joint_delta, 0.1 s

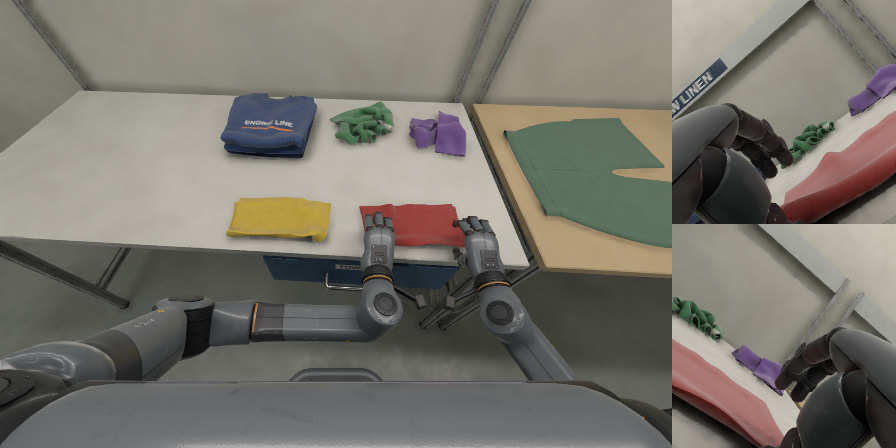R joints -36 38 -6 114 -98 -16 131, 457 -311 860, 71 -5 -70, 70 -4 71, 52, tips 17 13 123, 27 81 124, 6 81 124, -16 81 121. L joints 30 15 -86 92 -53 -83 101, 469 -112 858, 71 -4 -70, -70 5 -71, 51, tips 17 -14 123, 27 -81 125, 6 -81 124, -16 -82 121. Torso joints 658. Base. Head 0 55. Camera 123 0 1402, 57 0 -82, 0 -100 0

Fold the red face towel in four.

R467512506520471489535501t500500500i500500500m500500500r500500500 L495504484522500478494502t500502500i500500500m500500500r500500500 B500500500
